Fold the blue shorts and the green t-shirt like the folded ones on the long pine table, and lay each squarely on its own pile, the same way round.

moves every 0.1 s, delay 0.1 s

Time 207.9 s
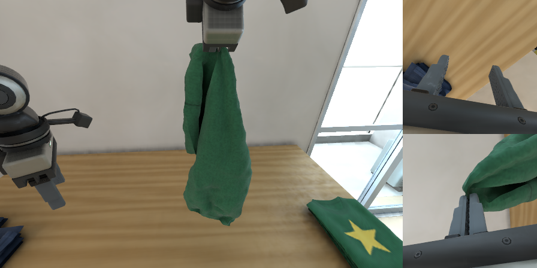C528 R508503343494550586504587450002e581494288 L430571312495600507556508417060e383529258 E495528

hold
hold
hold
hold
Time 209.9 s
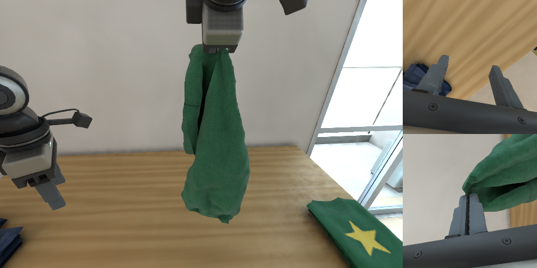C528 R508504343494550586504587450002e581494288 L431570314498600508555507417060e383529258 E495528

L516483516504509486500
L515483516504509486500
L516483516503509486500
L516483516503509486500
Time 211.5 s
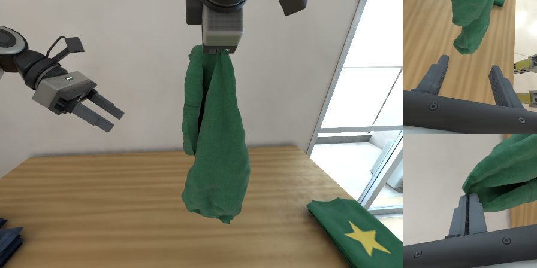C528 R508504343494550586504587450002e581494288 L456541339574567505508500400060e393533273 E495528

hold
R500499500500495500500
R500499501500490500500
R501499501500488500500
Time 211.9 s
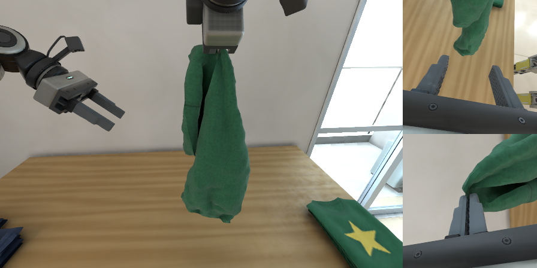C528 R508504343491550586505586450002e582494288 L456541339574567505507500400060e393533274 E495528

R500500500500488500500
R499499500501488500500
R500499500501488500500
R500499500500488500500
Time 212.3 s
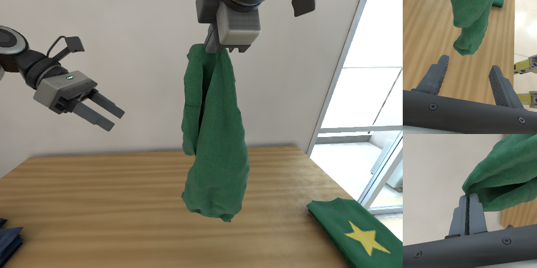C528 R508503343477550583514587452002e589498288 L456541339574567505507500400060e393533273 E495528

R500499500500488500500
R500499500500488500500
R500499499500488500500
R501499500500489500500
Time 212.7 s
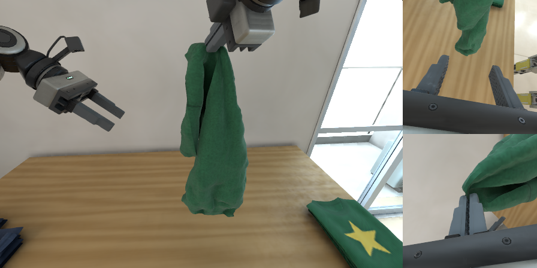C528 R508503343462550578522587455002e595503288 L456541339574567505507500400060e393533273 E495528

R501499500500489500500
R500500499500488500500
R500499499500488500500
R501499499500488500500
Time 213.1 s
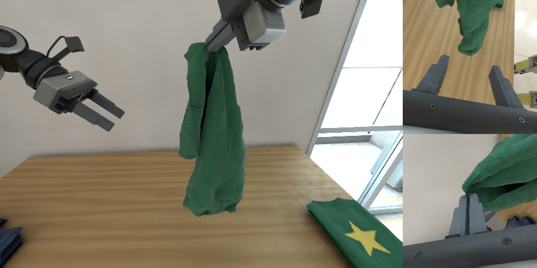C528 R508503343450550570530586459002e599507288 L456541339574567505507500400060e393533273 E495528

R501499499500488500500
R501500499500488500500
R501499499500489501500
R501499499500489500500
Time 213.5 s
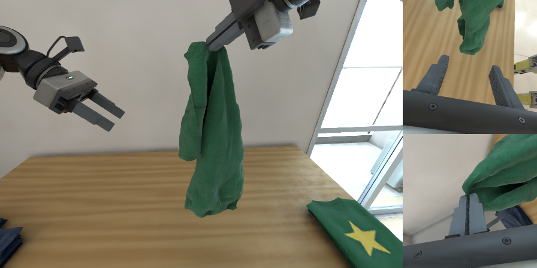C528 R509503342438550560536586465002e601512288 L456541339574567505507500400060e393533273 E495528

R500499499500488500500
R500499499500488500500
R501500499500488500500
R502500499501488500500
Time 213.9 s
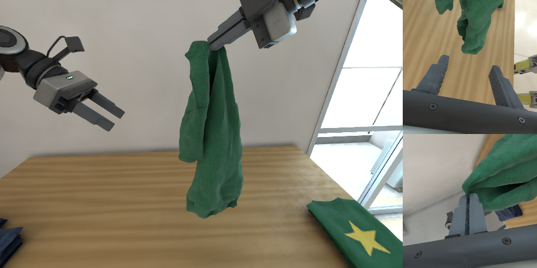C528 R509502342428550549541586472002e602515289 L456541339574567505507500400060e393533273 E495528

R501499499501488500500
R501499498500488500500
R501499498500488500500
R502500498500489500500
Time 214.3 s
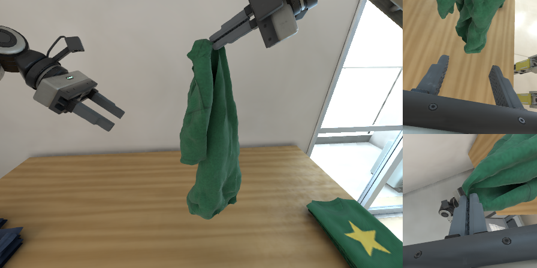C528 R509502341421550535546587480002e601519291 L456541339574567505507500400060e393533273 E495528

R502499498500489500500
R502500498500488500500
R501500499500488500500e494501504
R502499499500488500500
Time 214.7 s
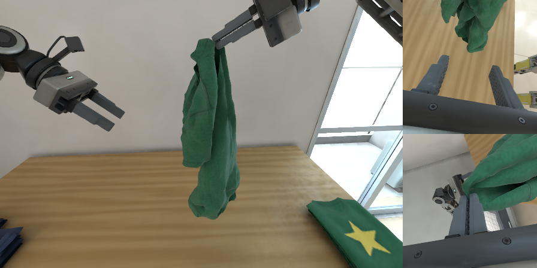C528 R510502340416550521548587488002e599521293 L456541339574567505507500400060e393533273 E495528

R502499498500488500500
R502500498500489500500
R502499498500489500500
R502499498500488500500
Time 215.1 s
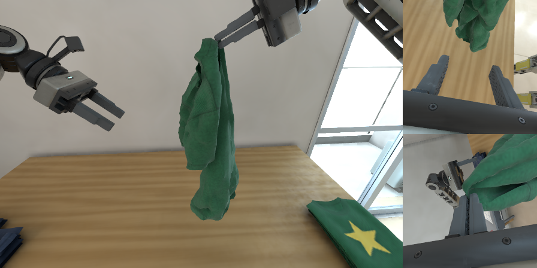C528 R511502340413550506550587496002e596521295 L456541339574567505507500400060e393533273 E495528

R503499498500488500500
R503500498501488500500
R503499498501489500500
R502499499500489499500
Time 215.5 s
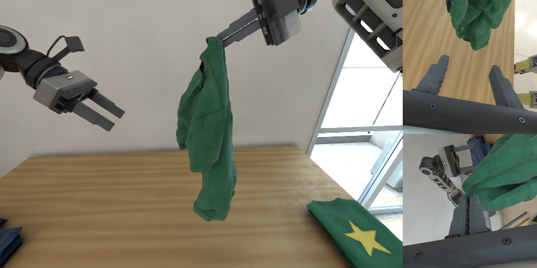C528 R512501339414550491549587505002e591521298 L456541339574567505507500400060e393533273 E495528

R502499498500489499500
R501500499500493500500
hold
R501500500
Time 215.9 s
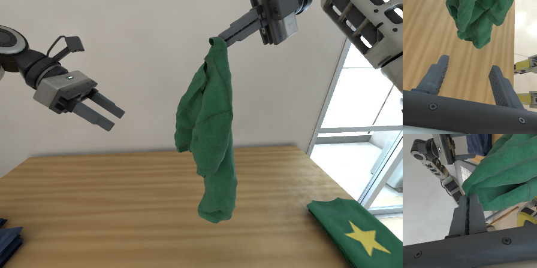C528 R513501338416550479549587512002e585519300 L456541339574567505507500400060e393533273 E495528

hold
hold
hold
hold
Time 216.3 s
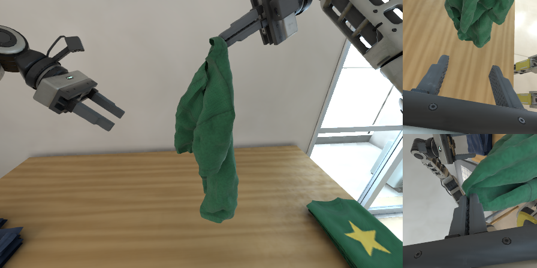C528 R513501338416550479548587512002e585519300 L456541339574567505507500400060e393533273 E495528

hold
hold
hold
hold
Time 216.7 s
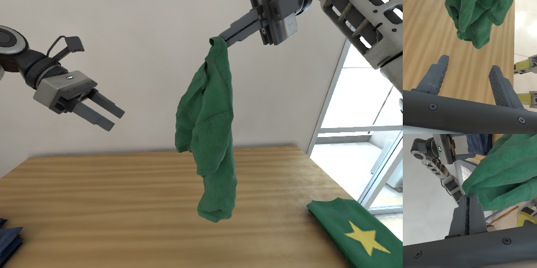C528 R513501338416550479549587512002e585519300 L456541339574567505507500400060e393533273 E495528

hold
hold
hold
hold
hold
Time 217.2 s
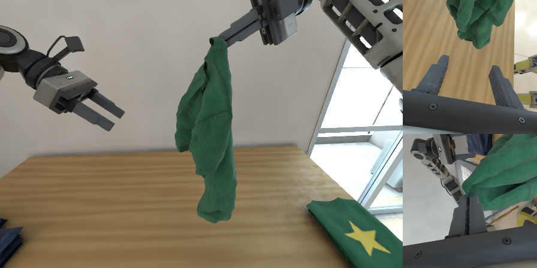C528 R513501338416550479549587512002e585519300 L456541339574567505507500400060e393533273 E495528

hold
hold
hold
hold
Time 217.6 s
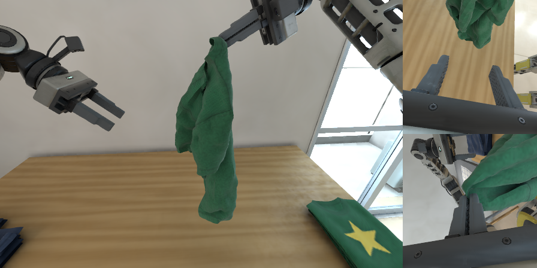C528 R513501338416550479549587512002e585519300 L456541339574567505507500400060e393533273 E495528

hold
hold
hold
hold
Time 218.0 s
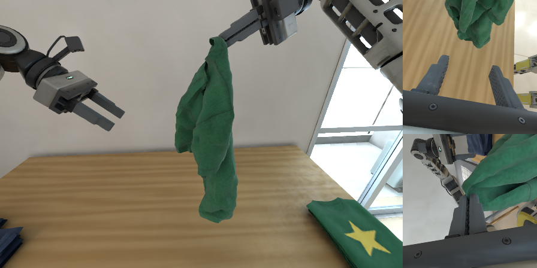C528 R513501338416550479549587512002e585519300 L456541339574567505507500400060e393533273 E495528

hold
L514512506500500495500
L529524512501500491500
L536531515501500489500
L536528514501500489500e510520510
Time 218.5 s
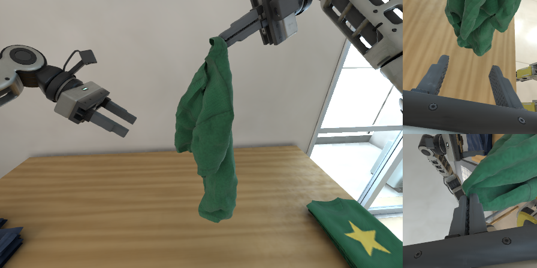C528 R513501338416550479549587512002e585519300 L464548342579560506507500400060e394537275 E495528

L534524511501500489500
L531519509501500490500
L528515506501500493500
L525510504500499495500
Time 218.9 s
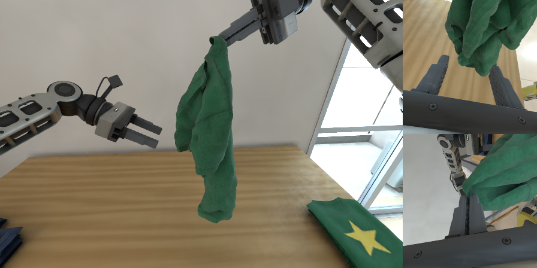C528 R513501338416550479549587512002e585519300 L478557347588548506507500400060e399545279 E495528

L523507501500500497500
L521506501500500498500
L520506502501500498500
L520505502501500497500
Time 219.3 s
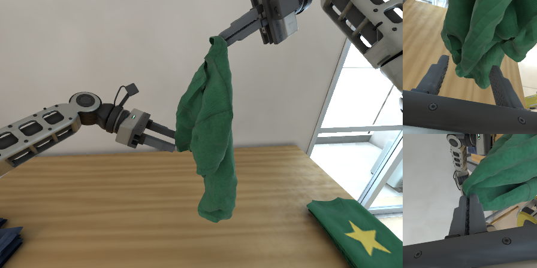C528 R513501338416550479549587512002e585519300 L487560348590544506507500400060e403549282 E495528

L520505501e508503505
L519505501500500498500e508501505
L512503501
hold
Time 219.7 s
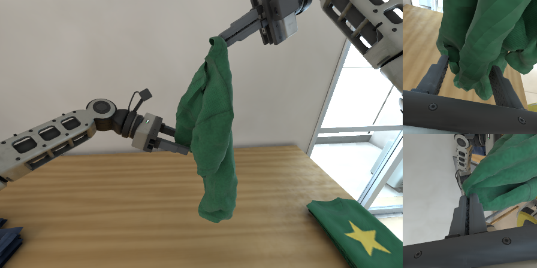C528 R513501338416550479549587512002e585519300 L496563348591541506507500400060e407551284 E495528

hold
hold
hold
hold
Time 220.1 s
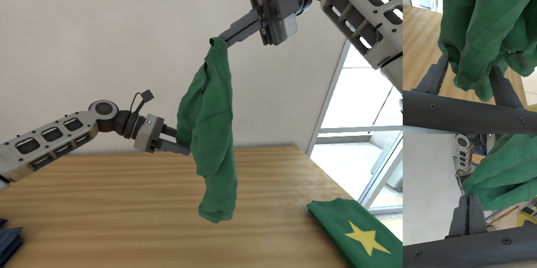C528 R513501338416550479549587512002e585519300 L496563348591541507507500400060e407552285 E495528

hold
hold
hold
hold
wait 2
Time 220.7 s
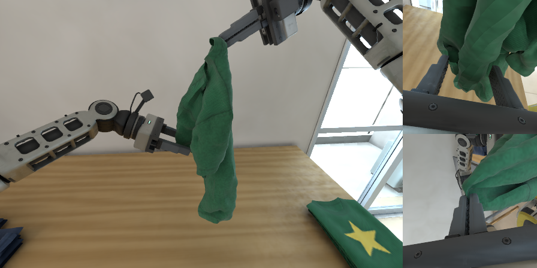C528 R513501338416550479549587512002e585519300 L496563348591541506507500400060e407552285 E495528

hold
L500500500500500500460
L500500500500500500460
L500500500500500500460
L500500500500500500491
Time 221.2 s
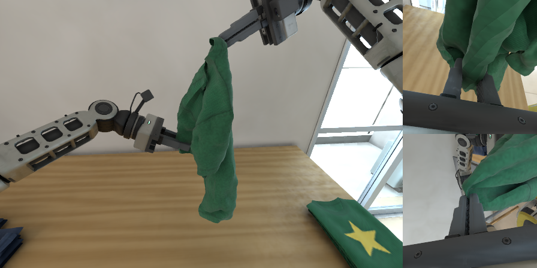C528 R513501338416550479549587512002e585519300 L496563348591541507507500400020e407552285 E495528

L500500500500500500494
L500500500500500500495
hold
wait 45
R503500500 L487490498
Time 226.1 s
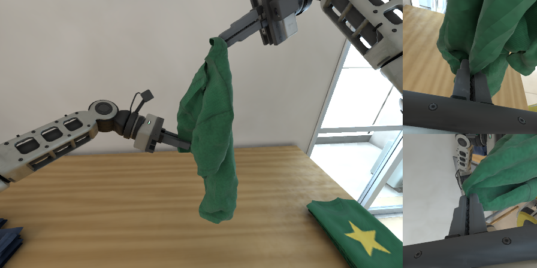C528 R513501338416550479549587512002e585519300 L496563348591541507507500400003e407552285 E495528

R506501500 L473479496500500501500
R508501500 L466474496500499502500
R508502500 L468475495
R508502501 L470475496500500501500
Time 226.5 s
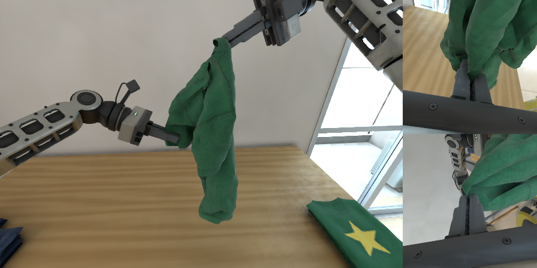C528 R515502338416550479549587512002e586520300 L487556347590542507508500400003e402549282 E495528

R508502501 L471474495500501502500
R507502501 L473472495499501502500e491483493
R507503501500499499500 L475471494499500503500e492481494
R508503500 L477469493500500503500e493482495
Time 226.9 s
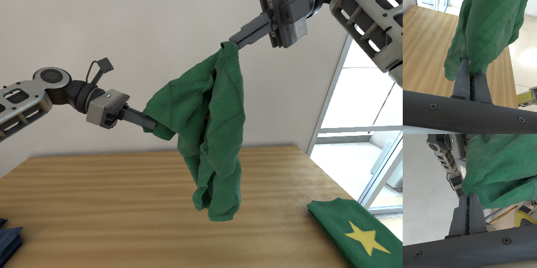C528 R519503339416550479548587512002e588521299 L474545345590544506507500400003e398543278 E495528

R507503500501500499500 L479467492500500503500e495481495
R507503500 L480467491500500503500
R507504501500500499500 L481467491500500503500
R507504501500500499500 L481466491499500502500
